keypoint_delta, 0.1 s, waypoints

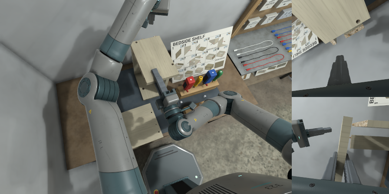R 39 555 316, -35 2 94, -7 100 -5, 18. L 26 492 550, 5 89 46, -99 0 11, 0. Base. Camera 1810, 0 94 35, 100 0 0

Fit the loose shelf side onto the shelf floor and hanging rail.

R492513518506515503511480506 L499500500502500499502500500 B500500500
